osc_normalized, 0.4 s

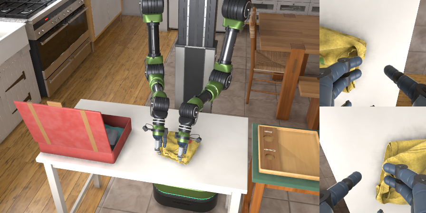R 560 -63 88, -3 7 -100, -100 4 4, 35, tips 0 -27 146, 12 25 147, -12 25 147. L 583 47 88, -4 -7 -100, 100 -4 -4, 36, tips 0 27 145, 12 -26 147, -12 -25 146. Base. Camera 1835 266 1232, -80 -21 -56, -24 97 -1

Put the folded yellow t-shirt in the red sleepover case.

[-0.108, 0.020, -0.029, 0.022, 0.032, -0.092, 0.18, 0.000, 0.000, 0.000, 0.000, 0.000, 0.000, 0.000, 0.000, 0.000, -0.092, 0.002, -0.028, -0.025, 0.010, -0.014, 0.19, 0.000, 0.000, 0.000, 0.000, 0.000, 0.000, 0.000, 0.000, 0.000, 0.000, 0.000, 0.000]
